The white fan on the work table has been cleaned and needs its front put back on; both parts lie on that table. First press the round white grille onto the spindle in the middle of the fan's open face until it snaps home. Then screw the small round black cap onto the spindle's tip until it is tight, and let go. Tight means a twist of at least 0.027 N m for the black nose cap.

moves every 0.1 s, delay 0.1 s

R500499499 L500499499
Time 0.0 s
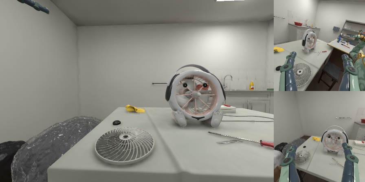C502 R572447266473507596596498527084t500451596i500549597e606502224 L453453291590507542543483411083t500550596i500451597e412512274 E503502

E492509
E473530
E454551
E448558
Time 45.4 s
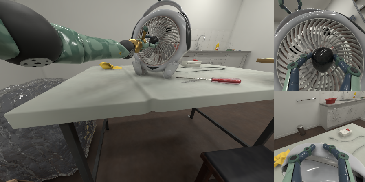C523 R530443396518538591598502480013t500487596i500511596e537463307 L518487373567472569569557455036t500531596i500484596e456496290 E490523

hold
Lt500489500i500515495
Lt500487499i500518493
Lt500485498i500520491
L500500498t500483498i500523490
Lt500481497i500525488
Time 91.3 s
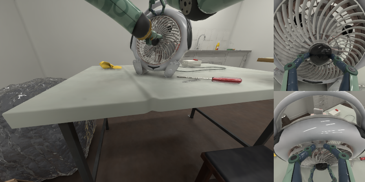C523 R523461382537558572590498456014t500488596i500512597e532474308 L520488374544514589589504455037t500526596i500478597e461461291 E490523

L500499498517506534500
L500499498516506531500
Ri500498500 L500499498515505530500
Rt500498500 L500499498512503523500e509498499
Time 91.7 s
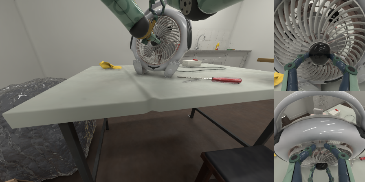C523 R523460382537558572590498455015t500489596i500514598e532474308 L520488374545514588574549454036t500525596i500478596e465457289 E490523

Ri500497499 L500499498506502511500
hold
Ri500495498
Ri500493498
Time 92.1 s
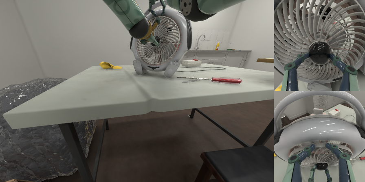C523 R523461382537558572590498455019t500487596i500516598e532474308 L520489374545514588565563457036t500525596i500478596e467456289 E490523

Ri500492497
Rt500501500i500491497
hold
Ri500491497
Ri500492498
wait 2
Lt500494499i500512498
Lt500499500i500501500
Lt500502500i500498500
Rt500501500 Lt500504500i500496500
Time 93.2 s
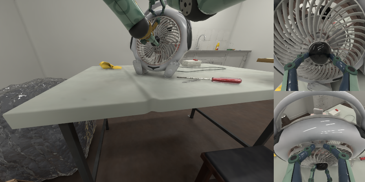C523 R523461382537558572590498456013t500487597i500511596e532474307 L520489374545514588565563457039t500526596i500476597e467456289 E490523

Ri500495499 Lt500511500i500489500
Li500487500
Ri500497500 Lt500506500i500491500
Ri500498500
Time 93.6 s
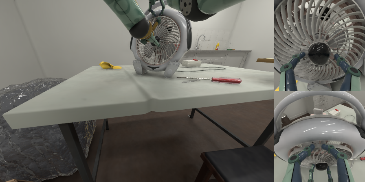C523 R523461382537558572590498456012t500486597i500509596e532474308 L520489374545514588565563457060t500536596i500465597e467456289 E490523

Rt500503500i500499500 Li500500499
Ri500501500 Li500501500
Rt500503499 L497498493
Ri500501500 L492496482
Ri500501500 L484494471500499499500
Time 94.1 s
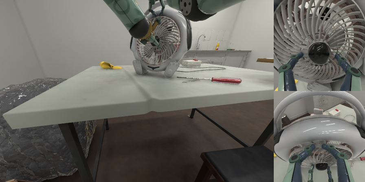C523 R523461382537558572590498456011t500488597i500510596e532474308 L519488372545514588565563457060t500535597i500465597e465453288 E490523

Ri500502500 L475492464499498497500
R498498495t500498499i500505500 L469491464498496493500
R495492489t500497500i500506501 L464491470496494489500
R491492481t500488500i500513501 L461491476495493486500
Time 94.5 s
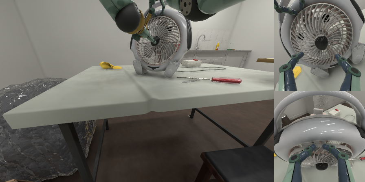C523 R523461381537559572590498456014t500487596i500512596e532474307 L508485358542513590571557459060t500536597i500465597e452441283 E490523

R487499473t500477500i500522500 L461491479495493485500
R487511472502500499500t500478500i500521500 L461491479496492486500
R491523477505500498500 L461492479495492486500
R494531483507500497500 L461491480495492485500
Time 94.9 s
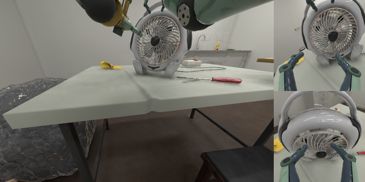C523 R518461372537558573590498456052t500468597i500530597e532481307 L493482351535512593584540463060t500536597i500465597e439438278 E490523

R495534487509499496500 L461491480495492485500
R497535490509499496500e513536491 L462491480495492485500
R498536492508500497500e514532490 L462492480495492486500
R502533500507500498500 L462492480495492486500e460512473
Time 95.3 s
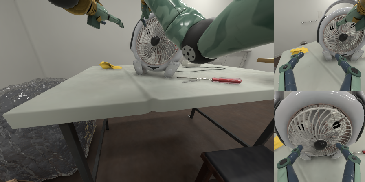C523 R516475367539546580590499456064t500462596i500537597e537498304 L476479342526512596594517472060t500536597i500465597e424437269 E490523

R508526513505500498500 L462491480495492485500e459517471
R510518519 L466492482496494487500e467516472
R510511517 L476494486497495491500e476515479
R507505511 L486496492498497494500e485512488
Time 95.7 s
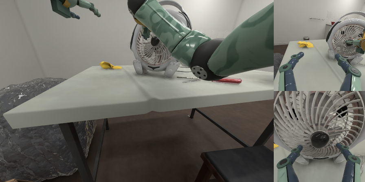C523 R519488372540539583590499456064t500462596i500537597e542505302 L458475333518514597598493483060t500536597i500465597e405444254 E490523

L494498497
hold
R501499499
hold
hold
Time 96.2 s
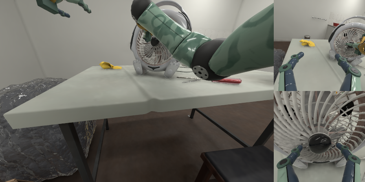C523 R520489374540539583590500456064t500462596i500537597e542505302 L456475332517515597598489485060t500536597i500465597e403445252 E490523

R501499499
R501499500
R501499501 L502499499
R501499500
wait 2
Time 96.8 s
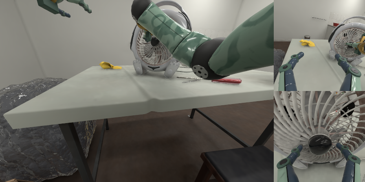C523 R520489375540539583590500456064t500462596i500537597e542505302 L456475332517515597598489485060t500536597i500465597e404445253 E490523

Rt500507500i500495500
hold
Rt500505500i500495500
Ri500495500
Ri500495500
Rt500501500i500495500
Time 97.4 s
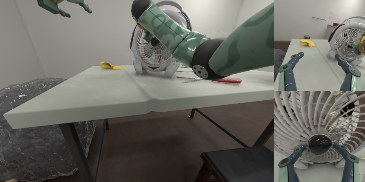C523 R520489375540539583590500456051t500468596i500530597e542505302 L456475332517515597598489485060t500536597i500465597e404445253 E490523

Rt500502500i500495500
Rt500503500i500495500
Rt500503500i500495500
Rt500503500i500499500
Rt500504500i500501500
Rt500505500
Rt500505500
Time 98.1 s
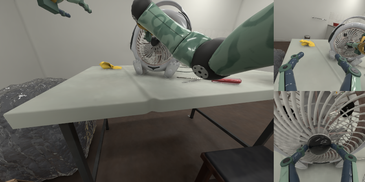C523 R520489375540539583590500456042t500474596i500527597e542505302 L456475332517515597598489485060t500536597i500465597e404445253 E490523

Rt500501500i500498500
Rt500511498i500481496
Rt500522492i500467487
Rt500529487i500460478
Rt500529487i500461479
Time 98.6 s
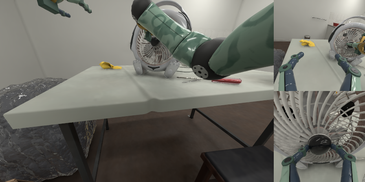C523 R520489375540539583590500456037t500476596i500524596e542505302 L456475332517515597598489485060t500536597i500465597e404445253 E490523

R503499499500498500500t500530486i500460477
R506499500501497500500
R512499502501494500500
R518499505500491500500
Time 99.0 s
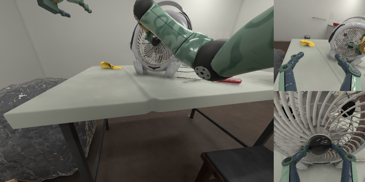C523 R521489375537539584591500459036t500477596i500524596e543505301 L456475332517515597598489485060t500536597i500465597e404445253 E490523

R522499507500488501500
R522499507500488501500
R522500507500488500500
R521500506500488500500
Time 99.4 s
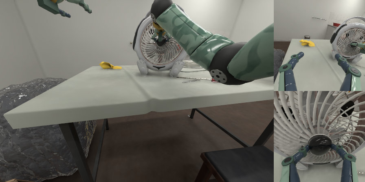C523 R531489378521539590597500477036t500477596i500524596e554507299 L456475332517515597598489485060t500536597i500465597e404445253 E490523

R521499505500488500500
R521499504500488500500
R521499504500488500500
R520499503500488500500e522495494
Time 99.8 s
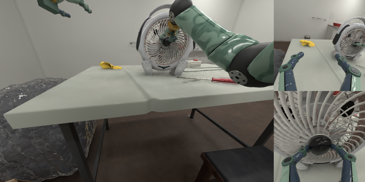C523 R538489381506540592600500493036t500477596i500524596e561507297 L456475332517515597598489485060t500536597i500465597e404445253 E490523

R520499503501488500500
R520499504501488500500
R517499503500490500500 L500499499
R513499502500492500500
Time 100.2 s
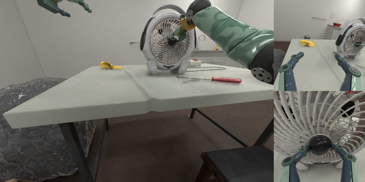C523 R546488383488539591599500513036t500477596i500524596e571504293 L456474332517515597598490485060t500536597i500465597e403445253 E490523

R508498500
R504499500500498500500
hold
hold
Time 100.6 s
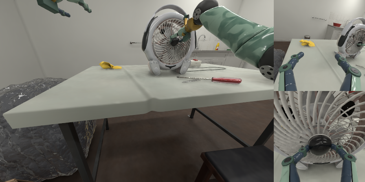C523 R548488383484539591599500517036t500477596i500524596e573504293 L456474332517515597598489485060t500536597i500465597e403445253 E490523

hold
Rt500516496i500476493
Rt500499500i500499500
Rt500498500i500502500
R500499499t500496500i500504500
Rt500490500i500510500
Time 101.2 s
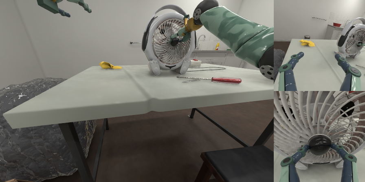C523 R548488383484539591599500517041t500474596i500526596e573504293 L456474332517515597598490485060t500536597i500465597e403445253 E490523

Rt500487500i500511500
Rt500491500i500508500
Rt500497500i500503500
hold
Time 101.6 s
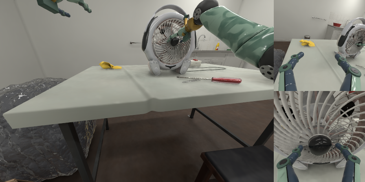C523 R548488383484539591599500517063t500463596i500536597e573504293 L456474332517515597598490485060t500536597i500465597e403445253 E490523

hold
R501496492
R503492482
R505488471
R506484461
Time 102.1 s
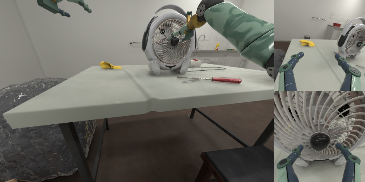C523 R549486376485539591599500517062t500463596i500536597e577504290 L456474332517515597598490485060t500536597i500465597e403445253 E490523

R507482456e524498480
R507482455e524495480
R506484460e520494483
R504488470
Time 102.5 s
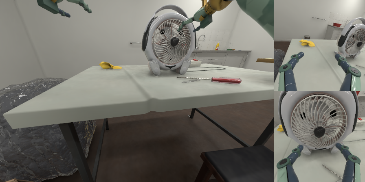C523 R552479358485539591599500517062t500463596i500536597e587503281 L456475332517515597598490485060t500536597i500465597e403445253 E490523

R502492482
R501496492
hold
hold
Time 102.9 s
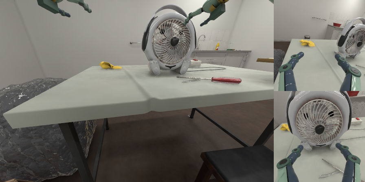C523 R553477354484539591599500517062t500463596i500536597e589502279 L456474333517515597598490485060t500536597i500465597e403445253 E490523

hold
hold
hold
hold
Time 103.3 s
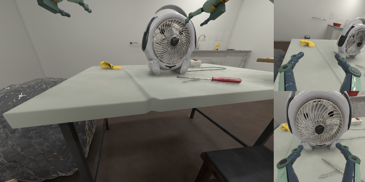C523 R553477354484539591599500517062t500463596i500536597e589502279 L456474332517515597598490485060t500536597i500465597e403445253 E490523

hold
hold
hold
hold
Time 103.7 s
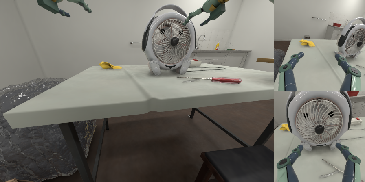C523 R553477354484539591599500517062t500463596i500536597e589502279 L456474332517515597598490485060t500536597i500465597e403445253 E490523

done
